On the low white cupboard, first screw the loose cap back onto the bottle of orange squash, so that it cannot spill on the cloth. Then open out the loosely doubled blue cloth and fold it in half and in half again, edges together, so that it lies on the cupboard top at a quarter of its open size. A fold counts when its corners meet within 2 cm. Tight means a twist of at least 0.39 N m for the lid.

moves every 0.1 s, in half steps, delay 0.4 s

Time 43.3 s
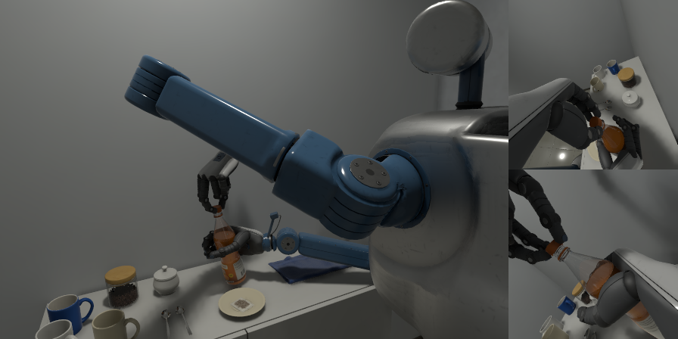C512 R457621505418512444443493582040t524517677i531578671m507579664r482578663l461634652e632637500 L466585510500600500566500576020t521456676i534416677m508413677r486439580l469441572e452490433

R501498497499500503500t500504500i500497499m501491492r501490493l501497501
R499496494496500505500i500498500m500491492r502491492
R498496492494500506500m500492491r501491492
R496496490494500506500t499502500m500492491r501492492
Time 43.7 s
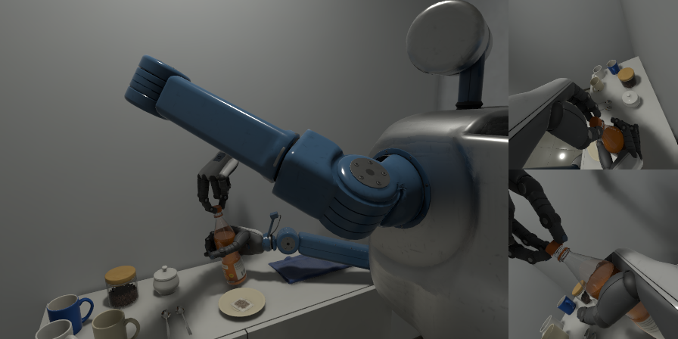C512 R457621505418512444443493582030t524516677i530570666m507565655r484564654l460631653e632637500 L466585510500600500566500576020t521456676i534416677m508413677r486439580l469441572e452490433

R494494490494500509500m501493491r501492491
R493494488494500509500m501493491r501492491
R492494486492502510500m501493491r501493491
R492496486492502510500m501493491r501493491
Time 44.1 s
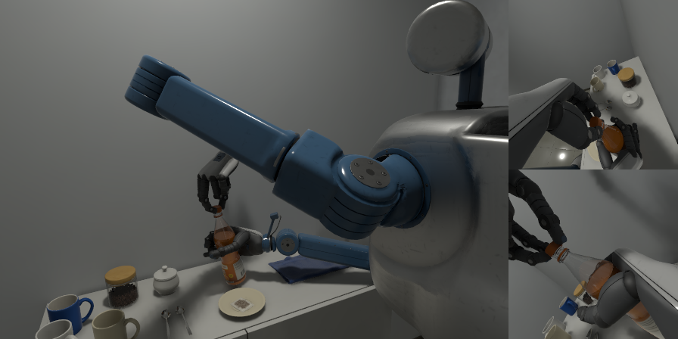C512 R456620505418509444443494582025t524518677i531571668m507557646r486553644l461628654e632637500 L466585510500600500566500576020t520455676i534416677m507413677r486439580l469441572e452490433

R492496486492500510500r501493491
R492496486492500510500t499503500r501493491
R493496488492502510500
R493496488494502509500
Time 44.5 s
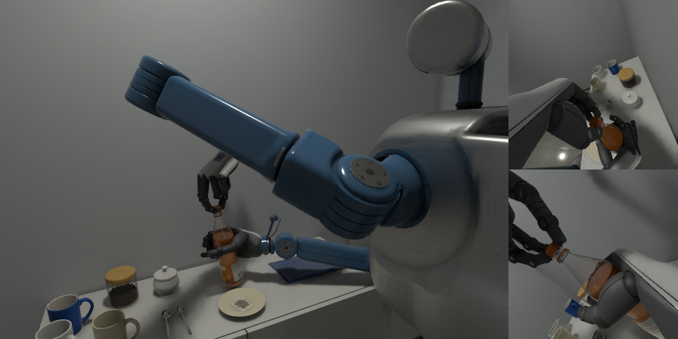C512 R455619504417502444444495583025t525517676i531571668m508555644r487547637l461628654e631638498 L466585510500600500566500576020t520455676i534416677m507413677r486439580l469441572e452490433

R493496488494500509500
R493498488495500508500
R494498490497502507500
R498498492498502504500
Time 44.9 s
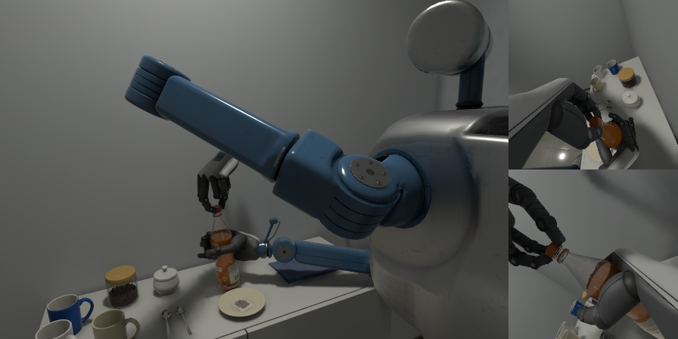C512 R453618502417494444444496583027t525515676i531572668m508554644r487546637l461628654e629638498 L466585510500600500566500576020t520455676i534416677m507413677r486439580l469441572e452490433

hold
hold
hold
R499498494499500503500
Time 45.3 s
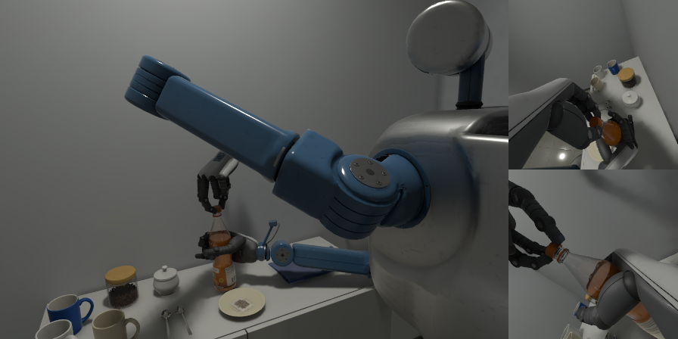C512 R452618501418490444444496583027t525515676i531572668m508554645r487546637l461628654e628638497 L466585510500600500566500575020t520455676i534416677m507413677r486439580l469441572e452490433

R497498495499500505500 L503498498
R494498494 L503500498
R495498496499500505500 L502502499
R497496495
